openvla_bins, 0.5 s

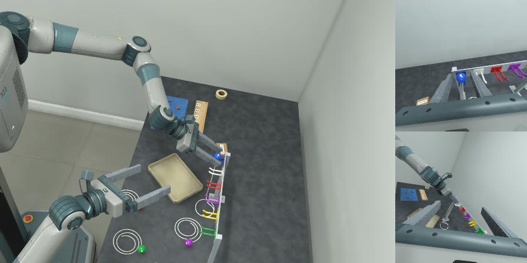R -136 140 1089, 72 -25 65, 69 37 -62, 128. L 73 91 1372, 76 52 38, -14 71 -69, 55. Camera 1345, 13 -68 -72

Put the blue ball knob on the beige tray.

128 128 128 128 128 128 255 129 128 128 129 127 128 30
